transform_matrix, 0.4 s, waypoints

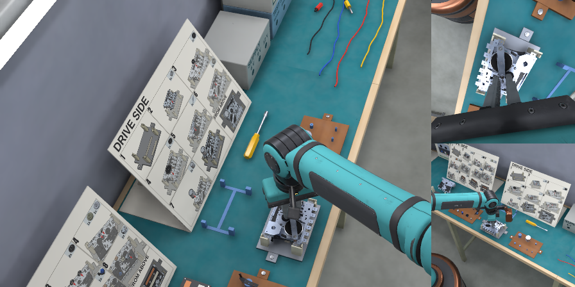R 593 -153 846, 0 0 -100, 61 80 0, 12. Camera 178 419 2014, 45 -42 -79, -77 -63 -10
matrix: -0.795 0.606 -0.001 0.593 0.606 0.795 -0.003 -0.153 -0.001 -0.003 -1.000 0.846; gripper: 0.012

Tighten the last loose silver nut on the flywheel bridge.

matrix: -1.000 0.009 0.001 0.595 0.009 1.000 0.000 -0.149 -0.001 0.000 -1.000 0.845; gripper: 0.006
